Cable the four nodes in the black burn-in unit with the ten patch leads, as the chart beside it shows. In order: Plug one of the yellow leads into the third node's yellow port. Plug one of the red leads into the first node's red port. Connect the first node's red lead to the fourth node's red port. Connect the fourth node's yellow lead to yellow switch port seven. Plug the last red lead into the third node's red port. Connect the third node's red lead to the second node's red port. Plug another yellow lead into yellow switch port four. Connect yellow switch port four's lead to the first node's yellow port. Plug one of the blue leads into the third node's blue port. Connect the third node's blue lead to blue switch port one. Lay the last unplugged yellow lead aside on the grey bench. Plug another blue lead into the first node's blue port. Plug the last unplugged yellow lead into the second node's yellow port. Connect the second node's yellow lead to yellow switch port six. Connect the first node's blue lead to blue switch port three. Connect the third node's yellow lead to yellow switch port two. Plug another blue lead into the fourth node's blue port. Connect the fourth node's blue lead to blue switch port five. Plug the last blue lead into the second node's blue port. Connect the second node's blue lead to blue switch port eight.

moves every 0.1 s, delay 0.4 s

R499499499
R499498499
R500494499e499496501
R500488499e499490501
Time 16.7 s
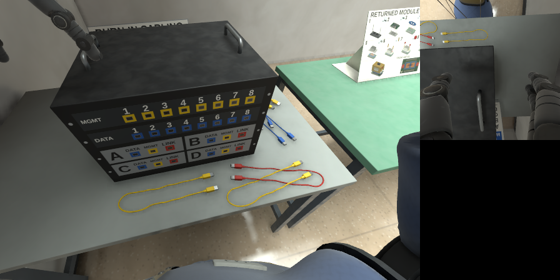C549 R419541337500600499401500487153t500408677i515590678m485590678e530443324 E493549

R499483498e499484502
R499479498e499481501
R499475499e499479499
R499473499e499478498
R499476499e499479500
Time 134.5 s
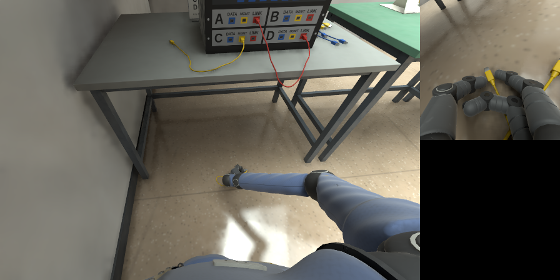C550 R560790415551565557549532419000t500485669i515515677m485475619e603656324 E493549

Ri500481492
Rt500515491
hold
hold
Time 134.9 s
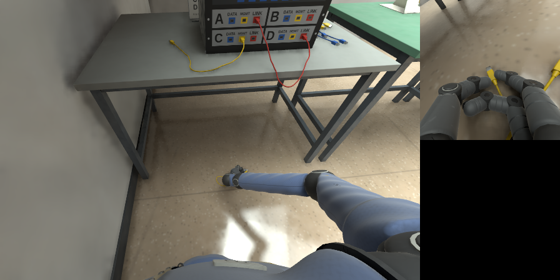C550 R559790415551565557549533419000t500491669i515517676m485475619e603656324 E493549

R499491496
R497481492
R496468487500498500500
R497460482500496500500
R505455478500493500500
R511457475500491499500e545466503
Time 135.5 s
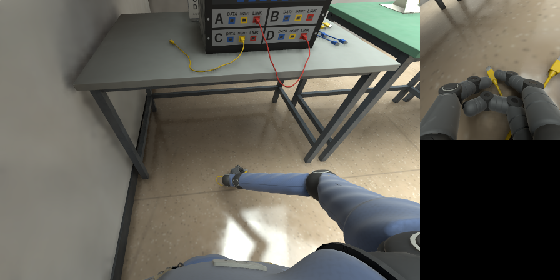C550 R559788413551565557549533419000t500492669i515518676m485475619e604656324 E493549

R519459474500489499500e545457507
R523463474500487500500e542449512
R527464474500486500500e540446512
R527464472500485499500e537451507
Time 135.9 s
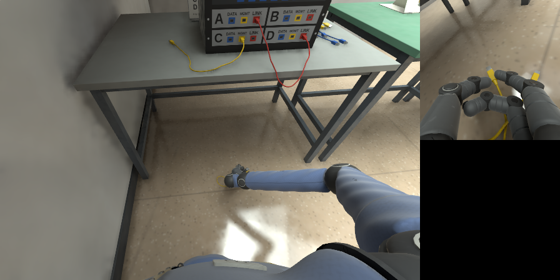C550 R559771405546565561555533423000t500492669i515518676m485475619e618647325 E493549

R527464471500486499500e534456501
R526466473500487500500e528458501
R522472479500489500500e519464503
R516479485501492499500e514478499
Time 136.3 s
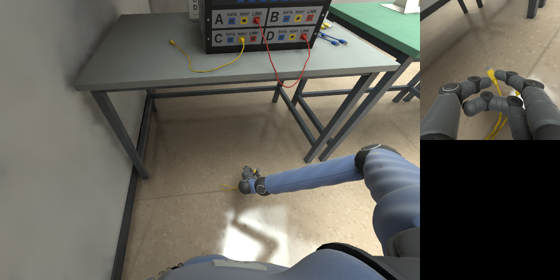C550 R567758395535565567567533434000t500492669i515518676m485475619e636626330 E493549

R508489492501495499500
hold
hold
hold
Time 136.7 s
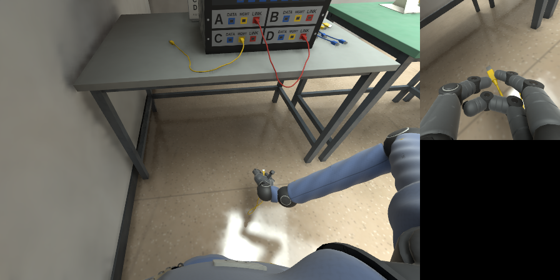C549 R578743384520565573579533449000t500492669i515518676m485475619e649607331 E493549

hold
R500497500
R500495500
R500492500e502495497
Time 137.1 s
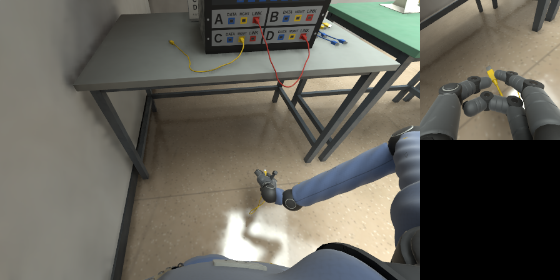C550 R579741383518565574581532451000t500492669i515518676m485475619e650605331 E493549

R500489499e501491497
R500486499e501488498
R499483499e501486498
R499480500e501482498
